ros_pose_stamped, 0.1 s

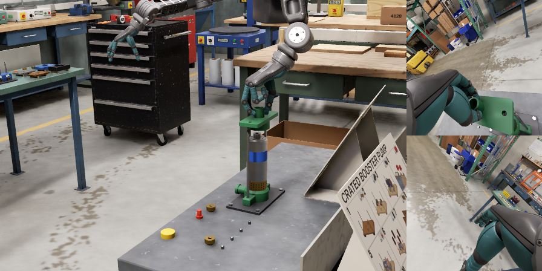R 612 -174 291, 0 0 -100, 100 0 0, 96, tips 15 -12 123, 21 106 124, 4 106 125, -13 107 122. L 155 690 275, 0 2 -100, -99 -12 0, 21, tips 14 -29 124, 23 -64 126, 6 -65 125, -10 -42 56. Base. Camera 354 2145 663, -3 -95 -30, -100 4 -2
right_pose: {position: {x: 0.6122, y: -0.1744, z: 0.2906}, orientation: {x: 0.707, y: 0.707, z: 0.000, w: 0.000}}
right_gripper: {position: 0.0960}
right_thumb: {thumb_x: 0.0150, thumb_y: -0.0120, thumb_z: 0.1231}
right_index: {index_x: 0.0211, index_y: 0.1056, index_z: 0.1242}
right_middle: {middle_x: 0.0040, middle_y: 0.1063, middle_z: 0.1253}
right_ring: {ring_x: -0.0125, ring_y: 0.1067, ring_z: 0.1216}
left_pose: {position: {x: 0.1553, y: 0.6903, z: 0.2752}, orientation: {x: -0.748, y: 0.664, z: 0.006, w: 0.006}}
left_gripper: {position: 0.0209}
left_thumb: {thumb_x: 0.0144, thumb_y: -0.0287, thumb_z: 0.1241}
left_index: {index_x: 0.0235, index_y: -0.0643, index_z: 0.1257}
left_middle: {middle_x: 0.0060, middle_y: -0.0650, middle_z: 0.1254}
left_ring: {ring_x: -0.0101, ring_y: -0.0425, ring_z: 0.0561}
base: {forward: 0.0000, left: 0.0000, turn_left: 0.000}

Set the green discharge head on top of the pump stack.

right_pose: {position: {x: 0.6121, y: -0.1736, z: 0.2906}, orientation: {x: 0.707, y: 0.707, z: 0.000, w: 0.000}}
left_pose: {position: {x: 0.1595, y: 0.6773, z: 0.2707}, orientation: {x: -0.743, y: 0.669, z: 0.005, w: 0.003}}
left_gripper: {position: 0.0055}
left_thumb: {thumb_x: 0.0183, thumb_y: -0.0604, thumb_z: 0.1108}
left_index: {index_x: 0.0209, index_y: -0.0457, index_z: 0.1191}
left_middle: {middle_x: 0.0056, middle_y: -0.0487, middle_z: 0.1182}
left_ring: {ring_x: -0.0100, ring_y: -0.0417, ring_z: 0.0566}
base: {forward: 0.0001, left: 0.0000, turn_left: 0.000}
